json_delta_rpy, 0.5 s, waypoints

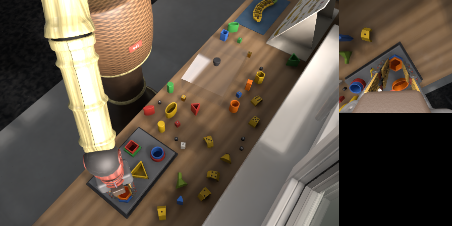R 573 -369 820, 0 0 -100, -34 -94 0, 39. Base. Camera 859 -409 1684, -39 34 -85, 68 74 -2

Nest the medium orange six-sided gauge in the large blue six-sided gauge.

{"arm": {"position": {"x": 0.1, "y": -0.2, "z": 0.7}, "rotation": {"roll": 0.0, "pitch": 0.2, "yaw": 0.7}, "grip": 0.38}, "base": {"forward": -0.2, "left": 0.1, "turn_left": 0.0}}
